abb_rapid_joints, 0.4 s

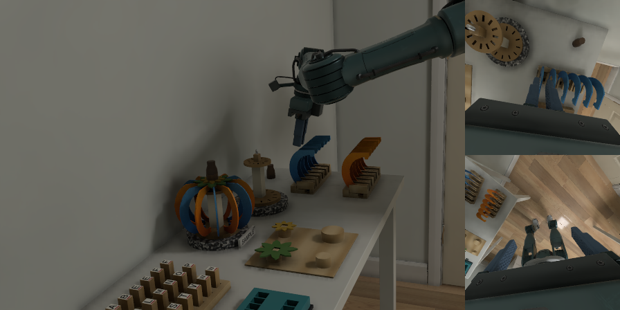R joints 113 29 -81 111 -64 100 -94, 345 -72 406, 0 0 -100, 0 -100 0, 110. L joints 56 57 -61 94 61 -87 71, 507 360 142, 17 13 -98, 61 -79 0, 13. Torso joints 465. Base. Camera -688 1134 518, 87 -42 -27, -46 -89 -8
T_ROB_R: MoveAbsJ [112.8,29.4,-81.3,111.4,-63.9,100.5,-93.9], vmax, fine, tool0;
T_ROB_R: g_MoveTo 110.0;
T_ROB_L: MoveAbsJ [56.4,56.6,-61.0,94.0,60.9,-87.1,70.5], vmax, fine, tool0;
T_ROB_L: g_MoveTo 13.2;
Set_torso [464.8];
Set_base [0.0,0.0,0.0];

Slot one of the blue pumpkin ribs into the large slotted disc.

T_ROB_L: MoveAbsJ [55.4,56.6,-61.1,93.4,60.5,-85.9,70.2], vmax, fine, tool0;
